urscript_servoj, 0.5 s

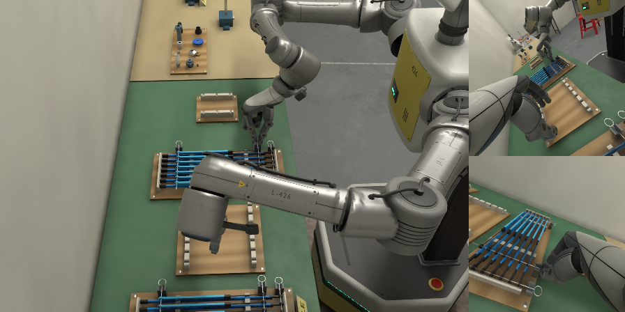R joints 78 36 -60 119 -130 94 -78, 518 43 37, 2 26 -97, 100 -9 0, 0, tips 17 43 135, 19 55 135, 7 48 73, -11 45 66. L joints 84 77 -72 74 137 -88 -75, 633 424 125, 0 -1 -100, 5 100 -1, 49, tips 13 -18 134, 25 -84 136, 7 -84 136, -11 -44 71. Torso joints 503. Base. Camera 622 1062 1002, -3 -70 -71, -100 4 0
servoj([1.3613, 0.6245, -1.0500, 2.0713, -2.2632, 1.6447, -1.3647]) # right
rq_move(255) # right
set_thumb([0.017, 0.043, 0.135]) # right
set_index([0.019, 0.055, 0.135]) # right
set_middle([0.007, 0.048, 0.073]) # right
set_ring([-0.011, 0.045, 0.066]) # right
servoj([1.4692, 1.3506, -1.2603, 1.2949, 2.3857, -1.5315, -1.3160]) # left
rq_move(134) # left
set_thumb([0.013, -0.018, 0.134]) # left
set_index([0.025, -0.084, 0.136]) # left
set_middle([0.007, -0.084, 0.136]) # left
set_ring([-0.011, -0.044, 0.071]) # left
set_torso([0.503])
set_base([0.000, 0.000, 0.0000])

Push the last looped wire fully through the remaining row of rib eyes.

rq_move(241) # right
set_thumb([0.016, 0.035, 0.134]) # right
set_index([0.017, 0.065, 0.136]) # right
set_middle([0.007, 0.047, 0.078]) # right
set_ring([-0.011, 0.044, 0.070]) # right
set_base([0.000, 0.000, -0.0003])
